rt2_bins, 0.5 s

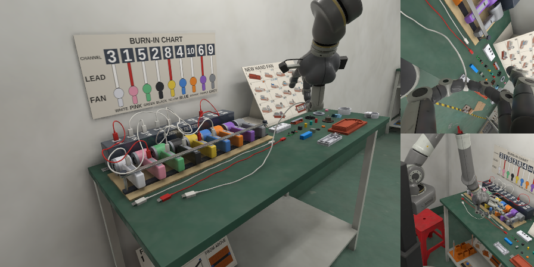R 357 -355 174, 16 -49 -85, 27 -81 52, 5, tips 0 -18 158, 30 94 176, 0 10 160, -30 94 176. Base. Camera 325 423 341, 45 -83 -33, -89 -45 -7

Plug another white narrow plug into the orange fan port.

0 206 137 135 130 55 120 255 128 128 128 128 128 128 128 128 128 128 128 128 128 128 128
